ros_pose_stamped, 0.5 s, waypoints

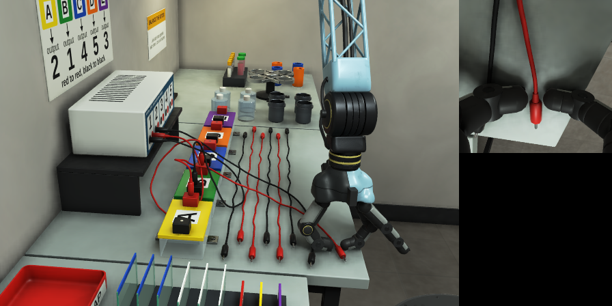R 361 415 3, -5 8 -100, -85 -52 0, 14, tips 0 -20 157, 30 124 157, 0 18 159, -30 125 157. Base. Camera 214 1235 550, 39 -83 -39, -90 -44 2
pose: {position: {x: 0.3605, y: 0.4148, z: 0.0031}, orientation: {x: -0.871, y: 0.490, z: 0.042, w: 0.024}}
gripper: {position: 0.0141}
thumb: {thumb_x: 0.0000, thumb_y: -0.0196, thumb_z: 0.1572}
index: {index_x: 0.0303, index_y: 0.1242, index_z: 0.1572}
middle: {middle_x: 0.0000, middle_y: 0.0178, middle_z: 0.1594}
ring: {ring_x: -0.0303, ring_y: 0.1245, ring_z: 0.1570}
base: {forward: 0.0000, left: 0.0000, turn_left: 0.000}

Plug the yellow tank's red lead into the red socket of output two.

pose: {position: {x: 0.3588, y: 0.4172, z: 0.0007}, orientation: {x: -0.880, y: 0.471, z: 0.045, w: 0.023}}
gripper: {position: 0.0000}
thumb: {thumb_x: 0.0000, thumb_y: -0.0105, thumb_z: 0.1545}
index: {index_x: 0.0303, index_y: 0.1212, index_z: 0.1592}
middle: {middle_x: 0.0000, middle_y: 0.0042, middle_z: 0.1547}
ring: {ring_x: -0.0303, ring_y: 0.1215, ring_z: 0.1600}
base: {forward: 0.0004, left: 0.0000, turn_left: 0.000}
